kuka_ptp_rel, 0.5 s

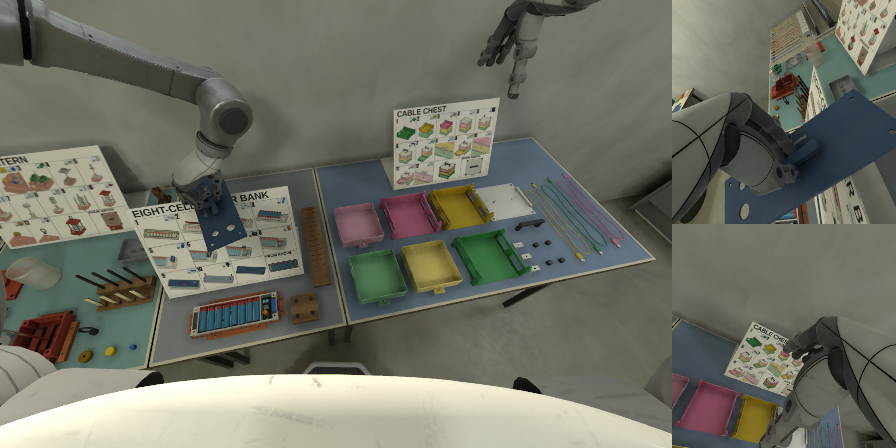R joints 69 72 -35 100 -107 89 -141, 630 -294 554, 0 0 -100, 100 0 0, 104, tips 9 -10 133, 25 112 135, 6 113 135, -11 113 131. L joints 102 57 -119 100 -80 90 -8, 513 304 324, 2 0 -100, 48 -88 1, 9, tips 16 -37 134, 26 -62 135, 7 -62 135, -11 -47 60. Torso joints 878. Base. Camera 129 0 785, 57 1 -82, 1 -100 0

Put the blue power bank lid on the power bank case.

R: PTP_REL {A1 -0.06, A2 -0.04, A3 -0.03, A4 -0.09, A5 -0.04, A6 -0.08, A7 -0.07}
L: PTP_REL {A1 -5.40, A2 12.18, A3 -1.89, A4 15.16, A5 15.26, A6 -11.62, A7 40.05}
L: GRIP(0.0)
L: SET_index({index_x 0.0, index_y -0.9, index_z 0.4})
